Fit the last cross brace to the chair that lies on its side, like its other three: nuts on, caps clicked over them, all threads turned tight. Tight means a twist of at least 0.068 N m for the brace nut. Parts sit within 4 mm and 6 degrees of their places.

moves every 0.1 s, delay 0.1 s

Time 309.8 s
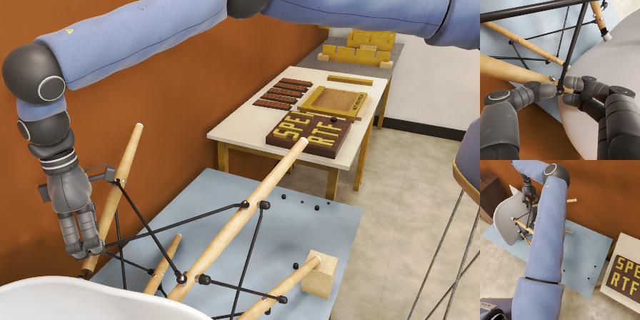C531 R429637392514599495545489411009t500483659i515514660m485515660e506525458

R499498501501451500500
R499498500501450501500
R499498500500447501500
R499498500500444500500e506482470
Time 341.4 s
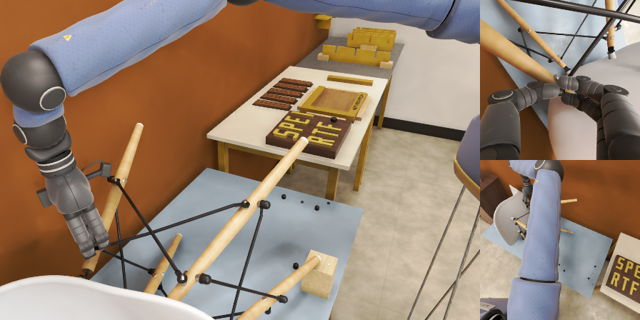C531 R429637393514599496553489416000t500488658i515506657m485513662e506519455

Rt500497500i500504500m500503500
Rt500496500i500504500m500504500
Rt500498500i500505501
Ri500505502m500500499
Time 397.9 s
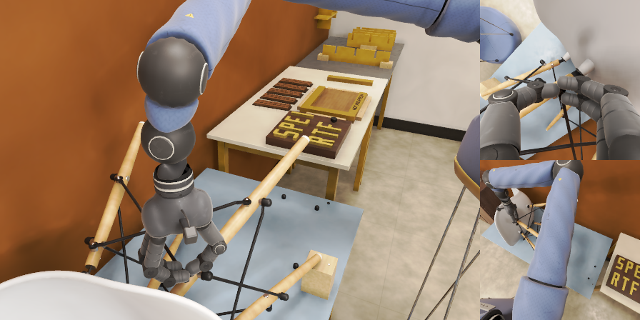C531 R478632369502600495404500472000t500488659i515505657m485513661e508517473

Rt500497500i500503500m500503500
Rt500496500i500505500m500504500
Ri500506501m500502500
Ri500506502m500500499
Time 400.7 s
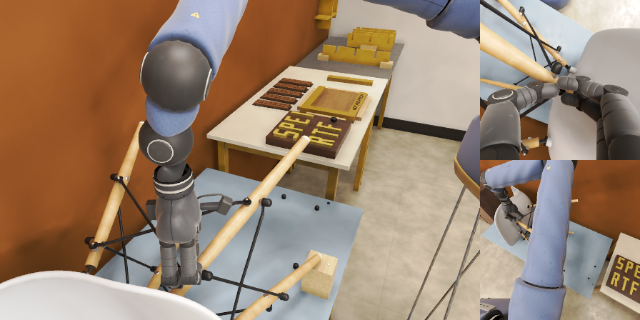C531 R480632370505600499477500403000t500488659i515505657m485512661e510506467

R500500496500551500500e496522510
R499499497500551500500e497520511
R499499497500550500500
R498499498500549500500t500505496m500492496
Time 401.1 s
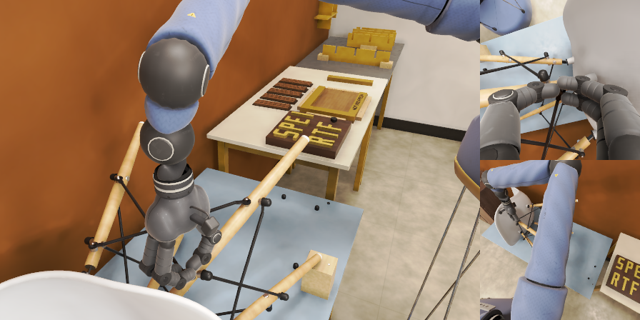C531 R479632369503600496417500444000t500488659i515505657m485513661e509514471

R499500499500535500500t500502498m500497498e498514504
R500499499500516500500t500499500i500501500m500501500
Rt500498500i500502500m500502500
Rt500496500i500504500m500504500
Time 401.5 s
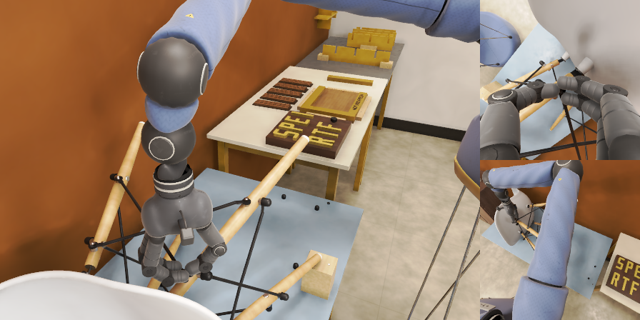C531 R479632369501600495404500473000t500487659i515505657m485513661e508517473

R501499500500500500500t500496500i500506501m500503500
Ri500506502m500501500
R501499499500499500500t500499500i500505502m500499499
R502499499500484500500i500504502
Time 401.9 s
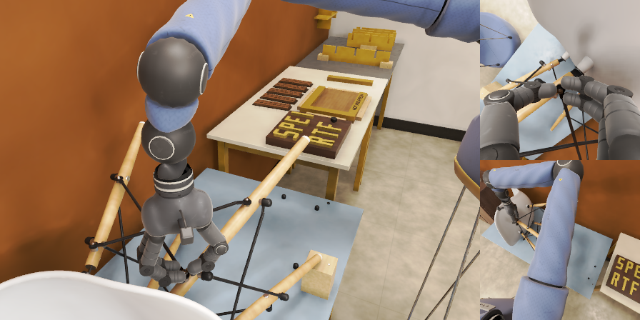C531 R479632369502600495404500473008t500483659i515512659m485516661e508517473

R503499499500464500500e501490493
R504498500500453500500i500502501
R504498501500450500500e502483490
R504498502500450500500e502483489
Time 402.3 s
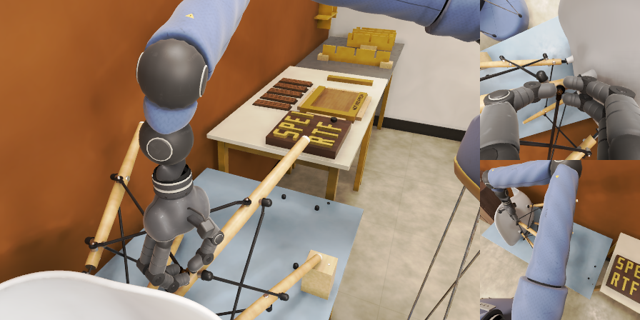C531 R480632369504600497436500423009t500483659i515514660m485515660e509511470

R503498502500450500500e502484488
R502499502500450500500e503483487
R501499502500449500500
R501498502500448500500e504481485
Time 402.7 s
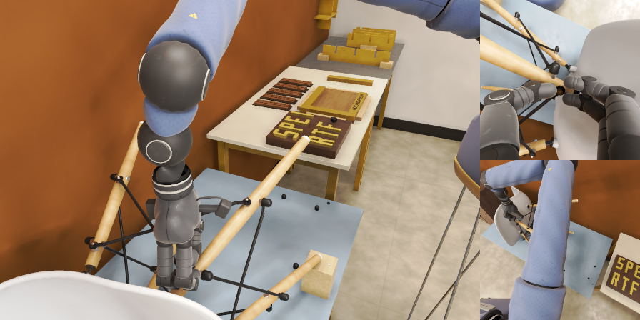C531 R480632371505600501504500400009t500483659i515514660m485515660e511503465

R501498502500448500500
R500499503500448500500e505480485
R500499502500457500500t500506500i500495500m500495500
R500498501500472500500
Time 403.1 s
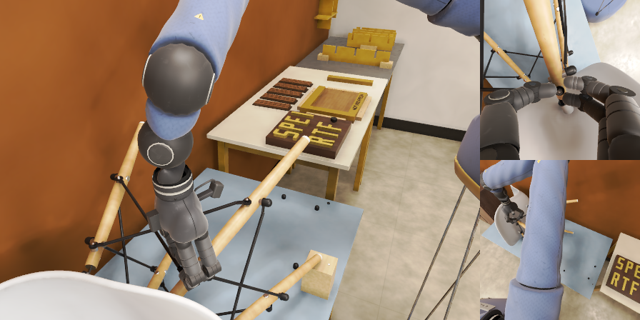C531 R480632372504600504569500427007t500485659i515514660m485514660e513495459

R500498500500487500500i500495500m500495500
R501499499500497500500t500499499i500495500m500498500
R502500498500513501500t500502497i500499499m500497498
R502500497500533501500t500505496i500498498m500495497e496514508
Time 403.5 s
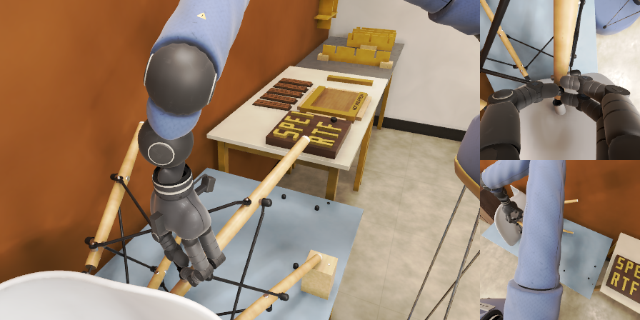C531 R480632372504600504572500431001t500486659i515508660m485511661e513494459

R502499496500546500500t500508495i500497497m500494496
R502499496500551500500t500507496
R502499495500552500500t500508496m500492496e494524513
R501499495500552500500e495522512
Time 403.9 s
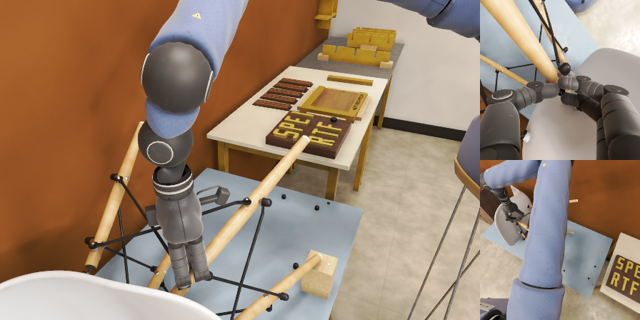C531 R480632371505600500501500400000t500487659i515505657m485512661e511502465

R501499495500551500500e495522511
R500499496500550500500e495524510
R499499496500551500500e496523510
R498499496500552500500e497521510
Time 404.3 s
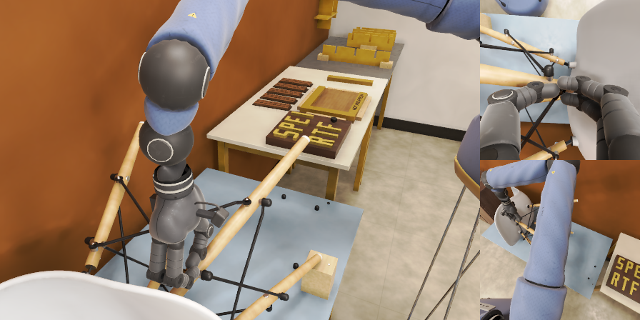C531 R480632369504600497440500420000t500488659i515505657m485513661e509511470

R499500497500551500500e497520508
R499500498500547500500t500505497m500493496
R500500499500532500500t500502499m500498499
R500499499500514500500t500499500i500501500m500501500
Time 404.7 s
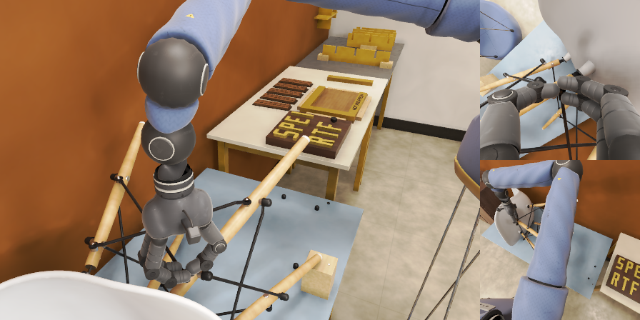C531 R479632369501600495404500471000t500488659i515505657m485513661e508517473

Rt500498500i500502500m500502500
Rt500496500i500504500m500504500
Ri500506501m500503500
Ri500506502m500501500
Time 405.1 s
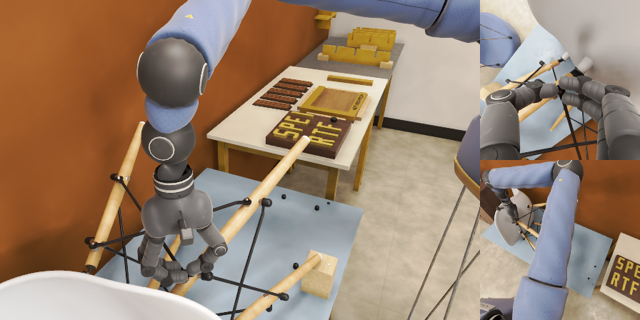C531 R479632369501600495404500473006t500484659i515510658m485516661e508518473

R501499500500497500500i500505502m500499499
R502499500500480500500m500499499e501493497
R503499500500462500500i500502501
R504498500500452500500
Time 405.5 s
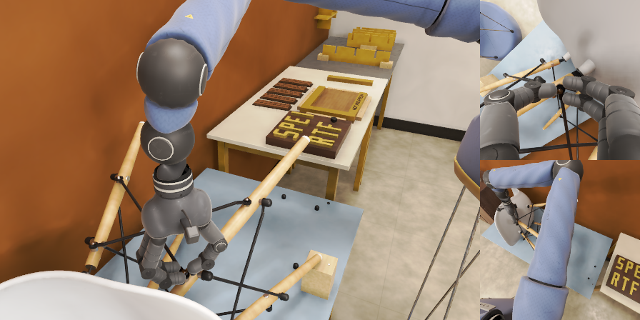C531 R479632369503600495414500448008t500484659i515513659m485515660e509515472

R504498501500450500500i500501501e502483490
R504498501500449500500e502482487
R503498501500450500500e503481488
R502499502500450500500
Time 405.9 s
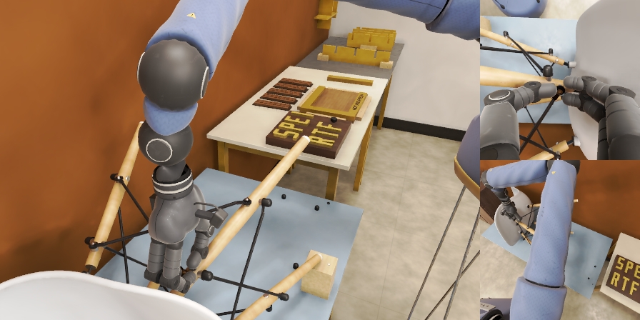C531 R480632370505600499471500404009t500484659i515514660m485515660e510507467

R501499503500449500500
R501499503500448500500e504481486
R501499502500448500500
R500498502500449500500t500502500i500498500m500498500e505480485
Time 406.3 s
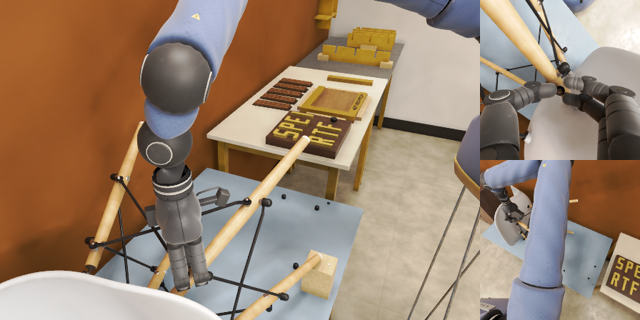C531 R480632371505600502543500410009t500484659i515514660m485515660e512499462

R500498501500459500500t500506500i500495500m500495500
R500498501500475500500m500495500
R500499500500489500500t500500499i500495500m500495500
R501500499500499500500t500501499i500500499m500499500
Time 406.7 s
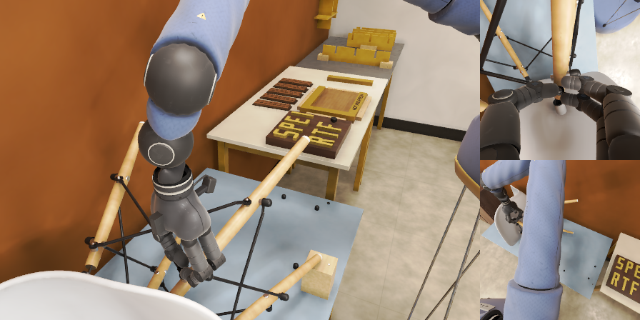C531 R480632372504600504576500436001t500487660i515509660m485512661e513494458

R502500498500517501500t500503497i500499499m500497498
R502499497500536501500t500507496i500497498m500495496e495517509
R503499497500548500500t500508496i500496498m500494496
R502499496500551500500m500493496e494522512
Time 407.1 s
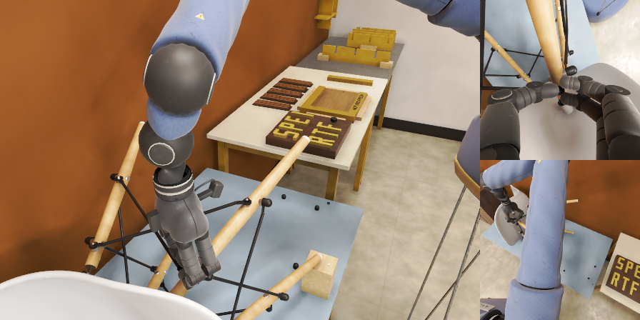C531 R480632372505600502542500409000t500487659i515507658m485512661e512499462

R502499495500551500500i500497499m500492496e495521512
R501499495500552500500m500491495e495523511
R501499495500552500500e495524512
R500499496500550500500e496521511
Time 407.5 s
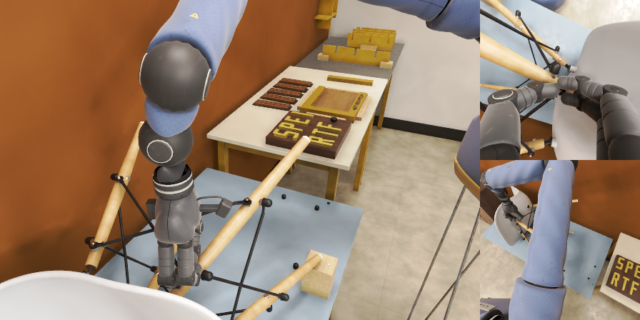C531 R480632370505600498469500405000t500488659i515504657m485512661e510507467

R499499496500551500500
R498499497500551500500
R499499497500551500500e497521508
R499499498500545500500t500505498m500493497
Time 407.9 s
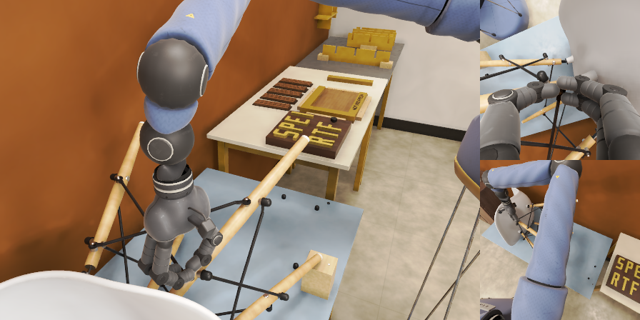C531 R479632369502600495413500450000t500488659i515504657m485513661e509515472

R499499499500527500500t500501499m500498499
R500499499500511500500t500499500i500501500m500501500
Rt500497500i500503500m500503500
Rt500496500i500504500m500504500
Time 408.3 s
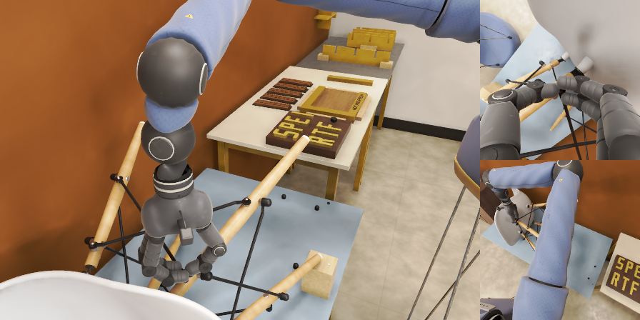C531 R478632369501600495403500474000t500486659i515505657m485513661e508518473

Ri500506501m500503500
Ri500507502m500501500
R502499499500494500500i500506502m500499499
R503499500500476500500e501491496
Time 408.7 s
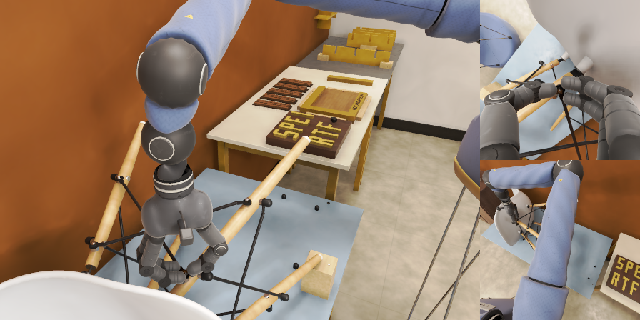C531 R479632369501600495404500471008t500484659i515512659m485516661e508518473

R504499500500459500500i500502501
R504498500500451500500
R504498501500450500500i500501501e502484490
R503498502500450500500e502483487
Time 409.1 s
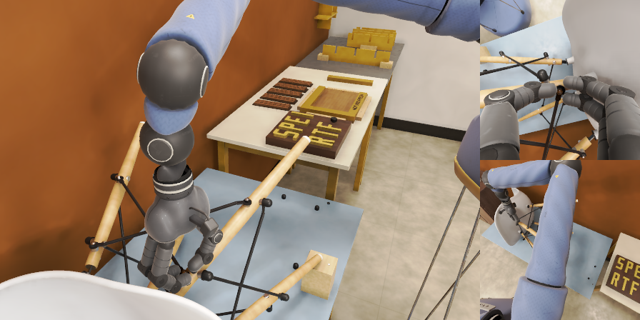C531 R480632369504600497442500419009t500483659i515514660m485515660e509511470

R503499502500450500500
R502499502500449500500e503483487
R501499502500448500500
R501498502500448500500e505478485
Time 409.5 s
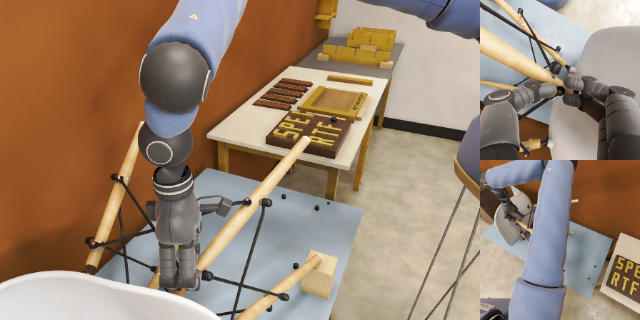C531 R480632371505600501512500401009t500483659i515514660m485515660e511503464

R501498502500448500500
R500498503500449500500t500504500i500497500m500496500
R500499502500462500500t500506500i500495500m500495500
R500499501500479500500i500495500m500495500e502493493
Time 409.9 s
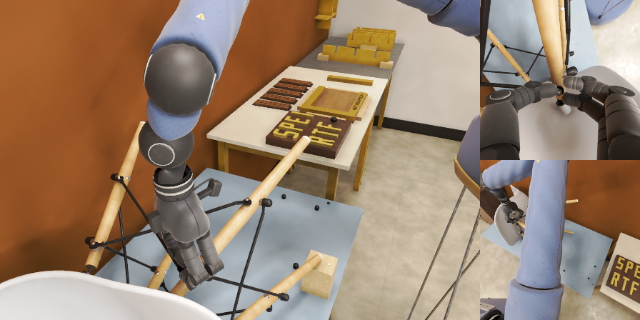C531 R480632372504600504572500430004t500486659i515512660m485512660e513495459

Rt500500499i500495500m500495500
R501499498500502500500t500501498i500500499m500498499
R502499497500521500500t500504496i500499498m500496497
R502499497500539500500t500508495i500497497m500495496e494519510
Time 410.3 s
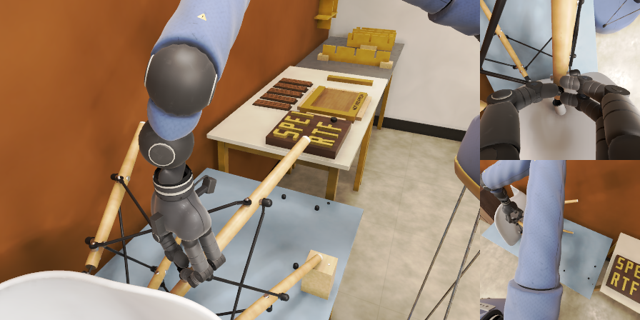C531 R480632372504600504568500427002t500486659i515509659m485511661e512495460

R502499497500549500500m500494496
R502499496501551500500t500508496i500497499m500493496e494523512
R502499495501551500500m500492496e495522511
R501499495501551500500e495523511
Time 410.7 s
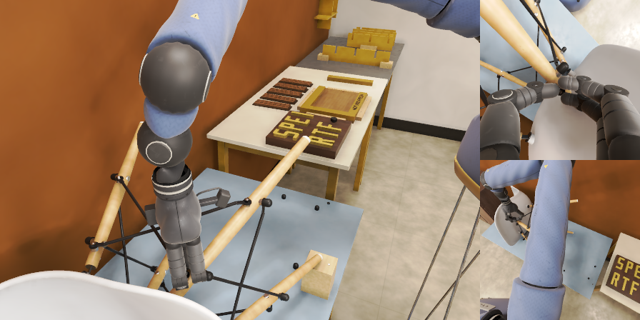C531 R480632371506600500503500400000t500488659i515505657m485512661e510504465

R500499495500551500500i500499500e496521513
R500499496500551500500
R499499496500551500500
R499499497501550500500t500508496i500499500m500490495e497520509
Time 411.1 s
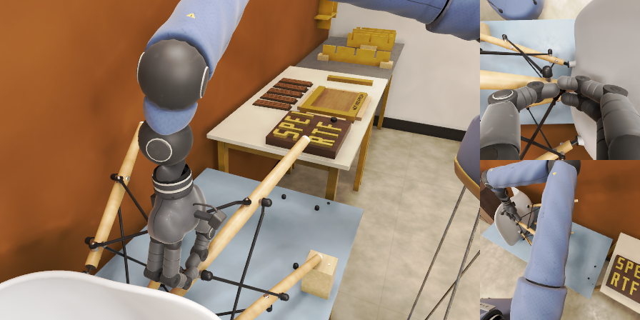C531 R480632369504600496434500425000t500488659i515505657m485512661e509513470

R498499497501550500500
R499500498500542500500t500504498m500494497
R500500499500524501500t500500499i500501500m500499500
R500500499500509500500t500498500i500502500m500501500
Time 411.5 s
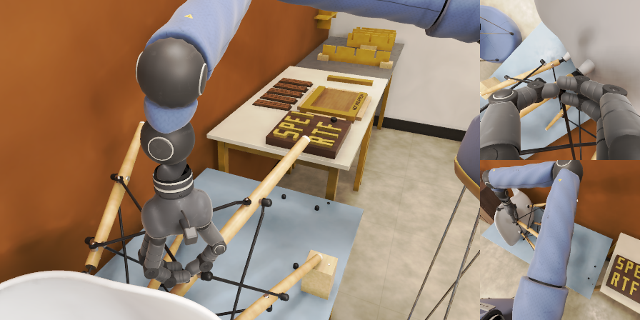C531 R479632369502600495404500472000t500488659i515504657m485513661e508518473

Rt500497500i500504500m500503500
R501499499500500500500t500496500i500505500m500505500
Ri500506501m500502500
Ri500506502m500500499
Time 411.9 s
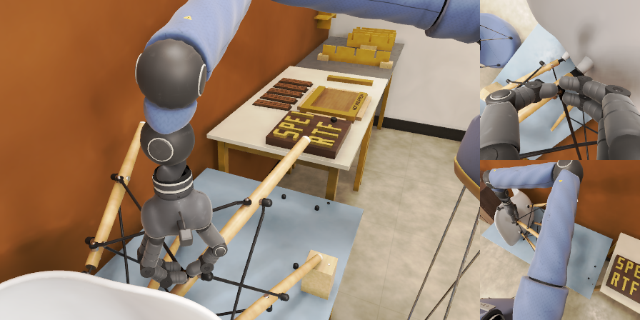C531 R479632369502600495403500474006t500484659i515509658m485516661e508519473

R502498499500490500500t500500499e500496496
R503498499500471500500i500503502
R504498500500456501500i500502501e502484494
R504499501500451501500e502484492
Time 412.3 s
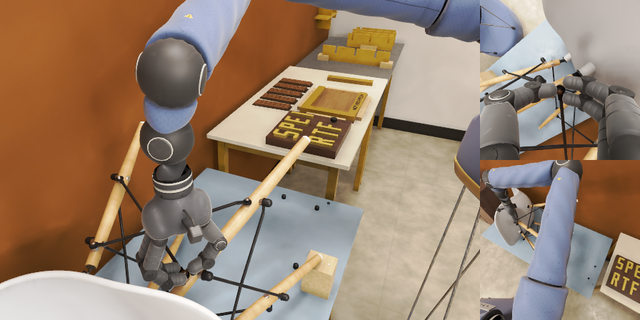C531 R479632369503600496419500441008t500484659i515514660m485515661e509515471

R503498502500451500500e502484490
R503499502500450499500
R503499502500450500500e503483488
R502499502500450500500
